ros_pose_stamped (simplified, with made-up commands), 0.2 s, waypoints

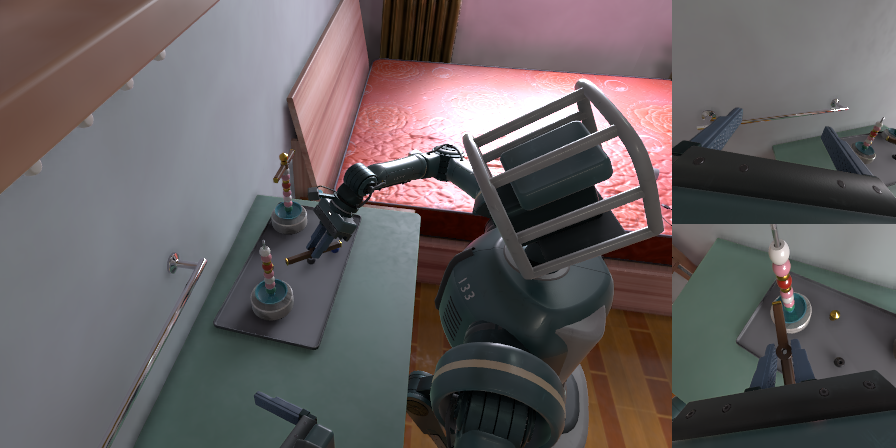R 477 -137 953, 40 44 -81, 73 -68 -1, 21. L 367 394 1157, 98 -16 -14, -19 -97 -16, 110. Base. Camera 151 594 1769, 26 -69 -68, -94 -34 0
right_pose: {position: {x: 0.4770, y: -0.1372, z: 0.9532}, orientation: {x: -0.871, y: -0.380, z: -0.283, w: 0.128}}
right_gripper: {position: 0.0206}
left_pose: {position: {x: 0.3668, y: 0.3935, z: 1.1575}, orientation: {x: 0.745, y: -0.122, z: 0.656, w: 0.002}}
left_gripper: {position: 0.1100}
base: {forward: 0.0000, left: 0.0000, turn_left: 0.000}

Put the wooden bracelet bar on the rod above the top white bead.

right_pose: {position: {x: 0.5128, y: -0.0955, z: 1.0266}, orientation: {x: -0.804, y: -0.508, z: -0.259, w: 0.170}}
right_gripper: {position: 0.0000}
left_pose: {position: {x: 0.3670, y: 0.3937, z: 1.1573}, orientation: {x: 0.745, y: -0.122, z: 0.656, w: 0.002}}
base: {forward: -0.0002, left: -0.0003, turn_left: 0.000}
